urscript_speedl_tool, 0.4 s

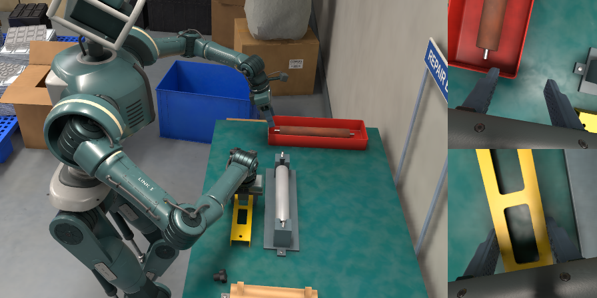R 66 1008 1122, 3 94 33, 100 0 -8, 56. L 169 906 1431, 35 94 -2, -8 1 -100, 58. Base. Camera 1827, 0 59 81, 100 0 0

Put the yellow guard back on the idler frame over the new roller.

speedl(in_tool([0.032, 0.003, -0.084, 0.00, 0.00, 0.00]), a=5) # right
rq_move(149) # right
speedl(in_tool([0.000, 0.000, 0.000, 0.00, 0.00, 0.00]), a=5) # left
rq_move(120) # left
set_base([0.000, 0.000, 0.000])
